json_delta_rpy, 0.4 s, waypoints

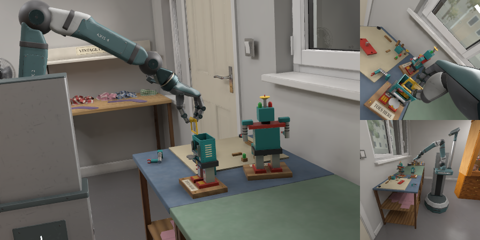R 105 -497 253, 1 -6 -100, 5 -100 6, 13, tips 15 32 124, 24 60 125, 6 60 125. Base. Camera -1214 -157 557, 95 -22 -22, -24 -97 -8

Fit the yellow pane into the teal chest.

{"arm": {"position": {"x": -1.9, "y": 0.5, "z": -30.0}, "grip": 0.00, "thumb": {"thumb_x": 1.3, "thumb_y": 14.6, "thumb_z": -4.5}, "index": {"index_x": -1.5, "index_y": -6.5, "index_z": -2.2}, "middle": {"middle_x": -0.2, "middle_y": -7.7, "middle_z": -3.3}}, "base": {"forward": -0.5, "left": 0.0, "turn_left": 0.0}}
